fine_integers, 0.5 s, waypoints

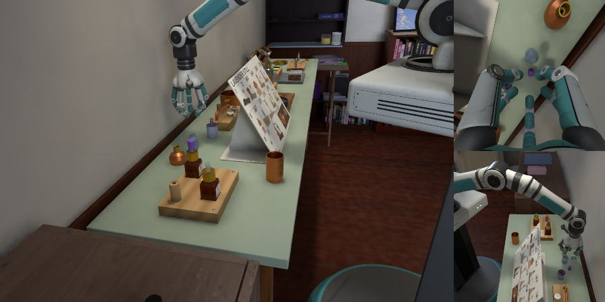R 736 190 889, -1 0 -100, 100 1 -1, 45, tips 0 -31 146, 28 -9 146, 18 24 146, -17 25 146, -29 -9 146. Base. Camera -132 858 1258, 65 -62 -44, -71 -71 -5
73636,19002,88880,-22062,-22310,90,4452,0,-3058,14609,2779,-905,14613,1799,2400,14629,-1734,2474,14626,-2899,-907,14645,0,0,0

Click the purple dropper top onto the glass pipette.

73507,19212,88952,-22079,-22325,101,4537,0,-3068,14609,2766,-932,14585,1861,2365,14596,-1760,2563,14628,-2878,-897,14635,1077,-1871,2
